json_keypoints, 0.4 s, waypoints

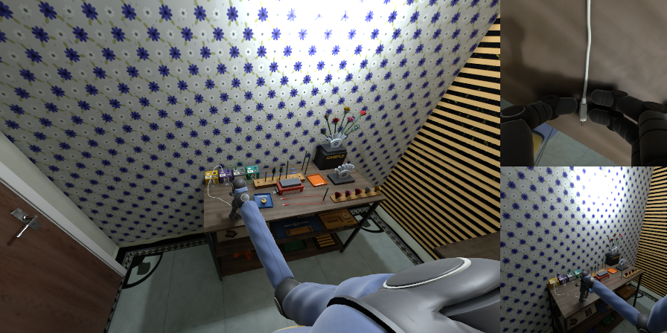R 755 -195 5, 0 0 -100, 40 -92 0, 17, tips 0 -21 159, 15 19 160, -15 19 160. Base. Head -20 38. Camera 137 -34 899, 74 -27 -62, -34 -94 0
{"arm": {"points": [755.0, -195.6, 125.2, 747.1, -178.1, 5.2, 762.1, -212.4, 5.1], "thumb": [0.0, -20.5, 158.6], "index": [15.2, 19.4, 159.9], "middle": [-15.2, 19.3, 160.0]}, "base": [0.0, 0.0, 0.000], "head": [-0.352, 0.666]}

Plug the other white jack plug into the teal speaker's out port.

{"arm": {"points": [754.3, -195.8, 123.2, 747.4, -178.3, 3.3, 762.4, -212.6, 3.2], "thumb": [0.0, -20.4, 158.6], "index": [15.2, 19.2, 159.8], "middle": [-15.2, 19.5, 159.8]}, "base": [-0.7, 0.4, 0.001]}
